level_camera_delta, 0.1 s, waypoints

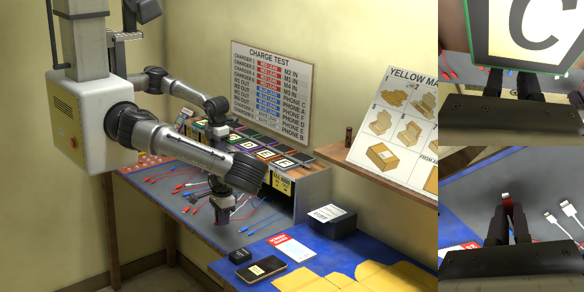R 8 983 1676, 0 100 0, -43 0 90, 11. L -10 872 2021, 1 100 0, 58 0 -82, 23. Camera 1854, 0 39 92, 100 0 0

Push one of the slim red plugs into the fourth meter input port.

R504416496500585501489 L438489465500565500500
